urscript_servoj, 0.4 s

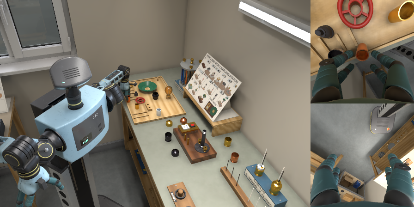R joints 37 134 -9 116 -43 102 103, 269 -389 425, 0 0 -100, 0 100 0, 112, tips 19 -66 131, 19 66 131, -19 66 131, -19 -66 131. L joints -61 15 92 79 -120 94 -154, -166 640 55, 0 0 -100, 40 -92 0, 39, tips 19 28 131, 19 -28 131, -19 -28 131, -19 27 131. Torso joints 765. Base. Camera 835 -630 1175, -41 69 -59, 86 51 0
servoj([0.6423, 2.3357, -0.1514, 2.0215, -0.7422, 1.7862, 1.7976]) # right
rq_move(0) # right
set_thumb([0.019, -0.066, 0.131]) # right
set_index([0.019, 0.066, 0.131]) # right
set_middle([-0.019, 0.066, 0.131]) # right
set_ring([-0.019, -0.066, 0.131]) # right
servoj([-1.0577, 0.2624, 1.6099, 1.3826, -2.0912, 1.6401, -2.6814]) # left
rq_move(166) # left
set_thumb([0.019, 0.028, 0.131]) # left
set_index([0.019, -0.028, 0.131]) # left
set_middle([-0.019, -0.028, 0.131]) # left
set_ring([-0.019, 0.027, 0.131]) # left
set_torso([0.765])
set_base([0.000, 0.000, 0.0000])

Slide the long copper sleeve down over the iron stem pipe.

servoj([-1.0546, 0.2656, 1.6069, 1.3753, -2.0925, 1.6371, -2.6748]) # left
rq_move(174) # left
set_thumb([0.019, 0.022, 0.131]) # left
set_index([0.019, -0.022, 0.131]) # left
set_middle([-0.019, -0.022, 0.131]) # left
set_ring([-0.019, 0.022, 0.131]) # left
